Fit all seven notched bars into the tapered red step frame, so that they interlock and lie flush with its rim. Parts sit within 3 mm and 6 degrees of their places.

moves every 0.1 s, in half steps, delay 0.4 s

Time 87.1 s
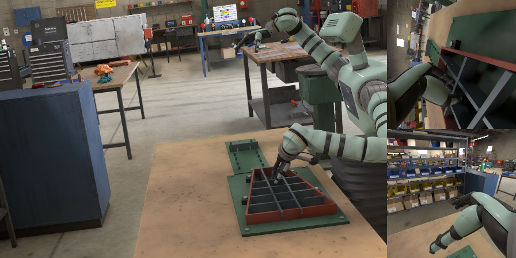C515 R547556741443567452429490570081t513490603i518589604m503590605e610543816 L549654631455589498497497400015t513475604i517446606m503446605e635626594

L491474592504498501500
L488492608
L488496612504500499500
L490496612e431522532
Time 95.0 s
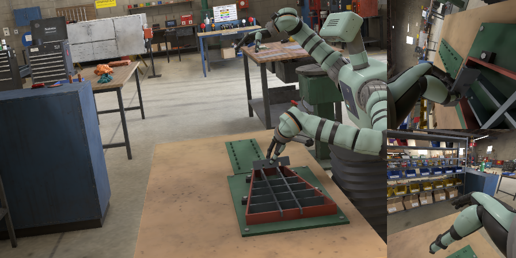C515 R547556741443567452429490570081t513490603i518589604m503590605e610543816 L549642645456590504501506400001t512469604i522458605m504453606e630621594

hold
L502498502500496500500
L501500504502494502500
L503502505503490505500
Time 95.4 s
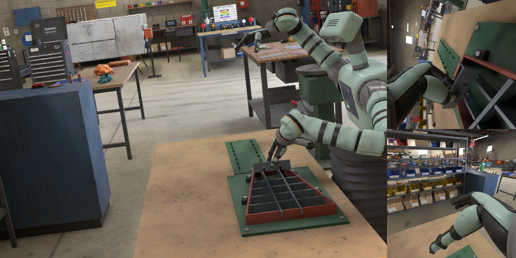C515 R547556741443567452429490570081t513490603i518589604m503590605e610543816 L549644643456590504502505400001t512469604i519456606m503453605e632622593

L504504503505486505500
L503506505507486505500
L503504505507486505500
L503502505505490505500
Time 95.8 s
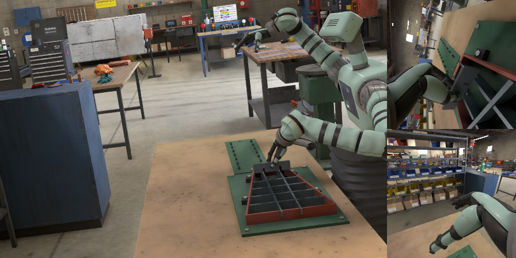C515 R547556741443567452429490570081t513490603i518589604m503590605e610543816 L549644643456590503505506400001t512469604i518456606m503453605e633623594

L504502503504494503500
L504506503
L504510503500498500500
L502514502
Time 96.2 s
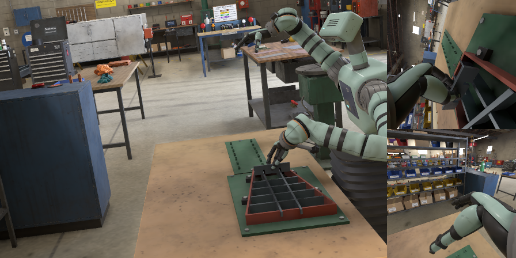C515 R547556741443567452429490570081t513490603i518589604m503590605e610543816 L549646643452588502515511402001t512469604i518456606m503453605e636627594

L501516504
L502510509
L504504511
L502500513
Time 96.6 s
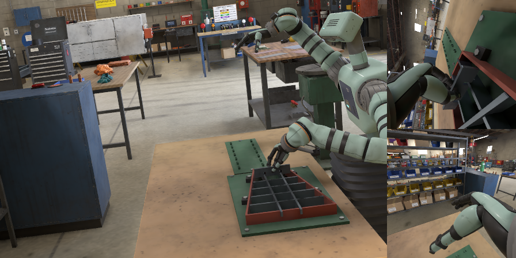C515 R547556741443567452429490570081t513490603i518589604m503590605e610543816 L549649644451587502517512402001t512469604i518456606m503453605e638629594

L502500513
L502502509t505483494i498512495
L501506504
L502510502
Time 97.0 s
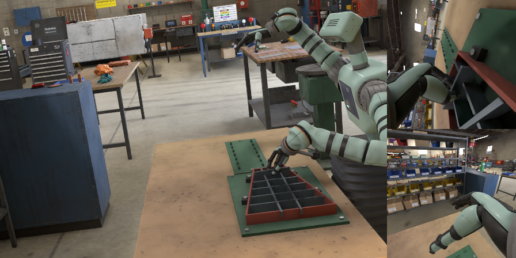C515 R547556741443567452429490570081t513490603i518589604m503590605e610543816 L549651645451587502517512402001t512468604i518456606m503453605e638631595

L500512502
L500516502
L500514502
Lt507482493i500510496
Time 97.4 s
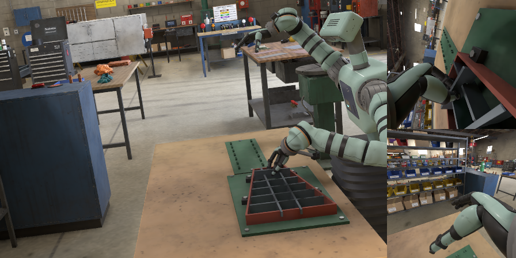C515 R547556741443567452429489570081t513490603i518589604m503590605e610543816 L550652646451587502517512402001t511469604i517457606m503454605e638632595

hold
hold
L501504504500504500500
L501504506500508500500t507482493i498511495
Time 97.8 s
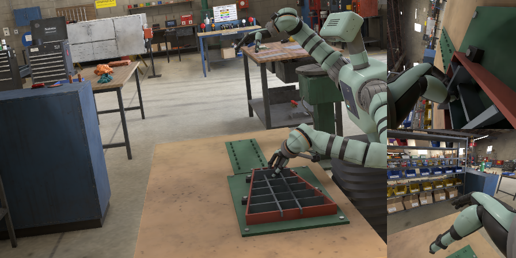C515 R547556741443567452429490570081t513490603i518589604m503590605e610543816 L550654646451587502517512402001t511469604i517457606m503454605e638633596

L499508506
L499512504
L501516504
L502516502
L502510502t507481493i498509496m500503499
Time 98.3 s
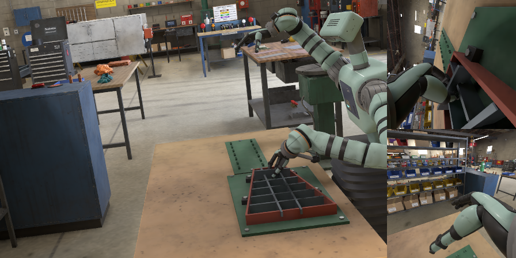C515 R547556741443567452429489570081t513490603i518589604m503590605e610543816 L549654646451587503515512402001t511470605i519458606m503455605e638633596

hold
Lm500504498
Lt504485494
L502498502t503489496i499506498
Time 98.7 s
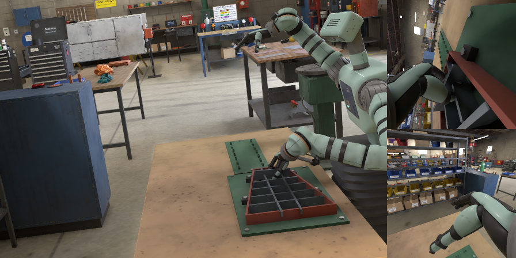C515 R547556741443567452429490570081t513490603i518589604m503590605e610543816 L549657647451587504514512402000t514468604i518460605m503455604e638635597

Lt501496499i500502499m500501500
Lt500501500i500500499m500499500
Lt500501500i500499499m500498500
Lt501502500i500498500m500498500
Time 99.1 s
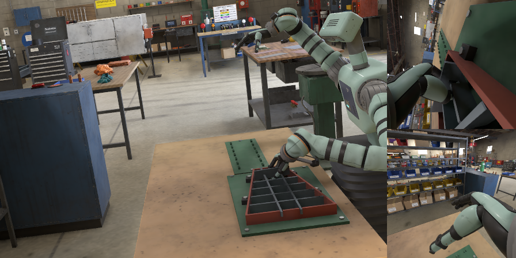C515 R547556741443567452429490570081t513490603i518589604m503590605e610543816 L549658647452587504514512402000t514465604i518459605m503455604e638635597

Lt501502500i500497500m500497500
L504498501t501506500i500492501m500494500
Lt501511500i500485500m500492500
Lt501513500i500484500
Lt501512500i500490500
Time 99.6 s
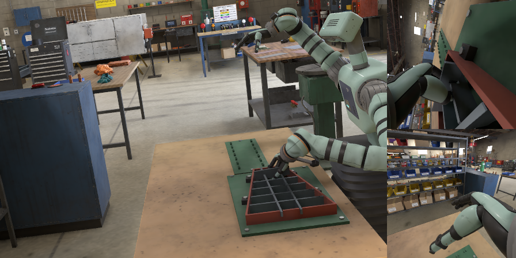C515 R547556741443567452429490570081t513490603i518589604m503590605e610543816 L549658647452587504514512402000t513468604i518458604m503453605e638635597

Lt502509500i500499500m501498500
L502492500498502498500t502507501i500503501
L502486498499506496500
L502484498499508496500t502502501
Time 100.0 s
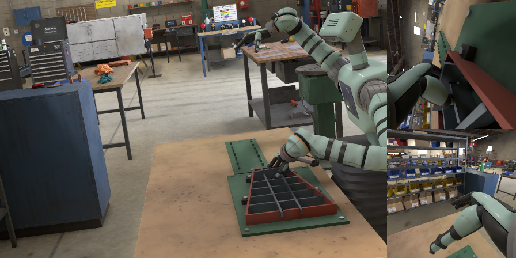C515 R547556741443567452429490570081t513490603i518589604m503590605e610543816 L549658647452587504514512402017t512475604i518445605m503446605e638635597

L502482500497506495500t501498500
L502482500497506493500t500493500
L502484500499508494500t499493500
L502484500499508494500
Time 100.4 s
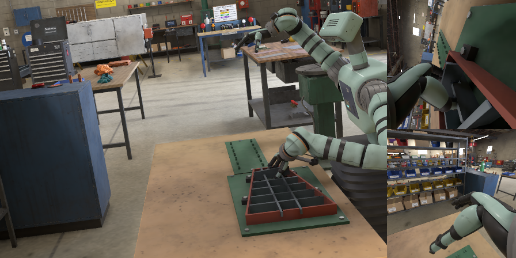C515 R547556741443567452429490570081t513490603i518589604m503590605e610543816 L549657646453588504512511401028t513484604i518444605m504444605e637633596

L502484500497506493500
L500482500497506495500
L502484500499506496500
hold
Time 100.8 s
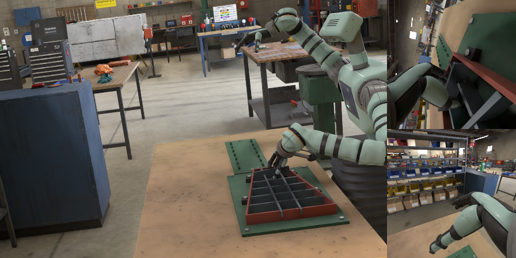C515 R547556741443567452429490570081t513490603i518589604m503590605e610543816 L549654646458590505507509401023t513480604i518445606m504444605e633629595

L502496500498502498500
hold
hold
hold
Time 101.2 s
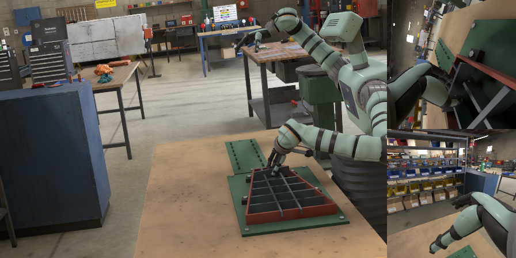C515 R547556741443567452429490570081t513490603i518589604m503590605e610543816 L549651646462592506502508400020t513477604i518445606m504444605e630625595

hold
L503496505
hold
hold
L502496502
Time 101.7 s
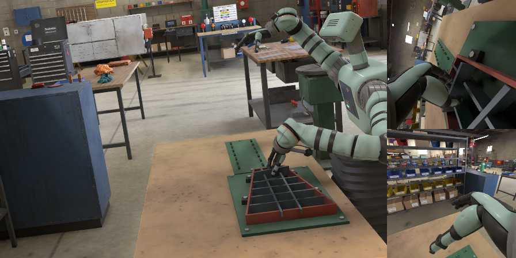C515 R547556741443567452429490570081t513490603i518589604m503590605e610543816 L549651646463593506502507400020t513477604i518445606m504444605e630625595

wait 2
Lt500496500i500506500m500504500
hold
Lt500496500i500506500m500504501
Lt500495500i500506500m500504501
Li500506500m500505500
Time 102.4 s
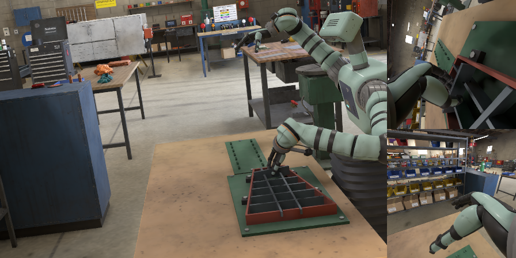C515 R547556741443567452429490570081t513490603i518589604m503590605e610543816 L549651646463593506502507400020t513477605i518445606m504444605e630625595

Lt500495500i500502499m500506499
Lt500495500m500506500
Lt500495500i500500499m500505500
Lt500499499i500502499m500501499
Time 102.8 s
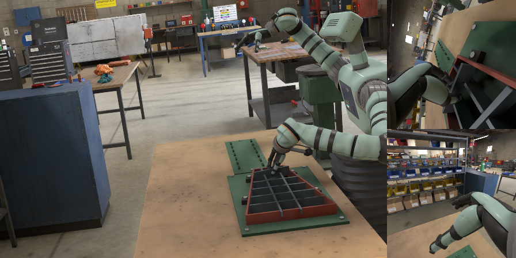C515 R547556741443567452429490570081t513490603i518589604m503590605e610543816 L549651646463593506502507400009t513472605i518451606m504449606e630625595

Lt500494497i499507498m500503497
Lt501488495i499510496m500505496
Lt502484494i499512496m500507497
hold
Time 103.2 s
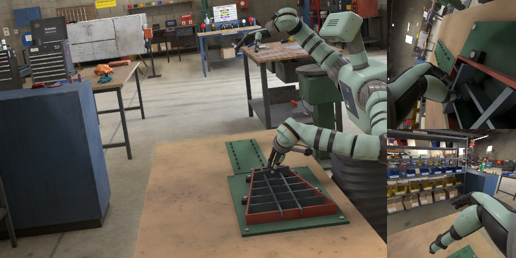C515 R547556741443567452429490570081t513490603i518589604m503590605e610543816 L549651646463593506502507400003t513468605i518452606m504453607e630625595

hold
Lt501485494
hold
L504494501
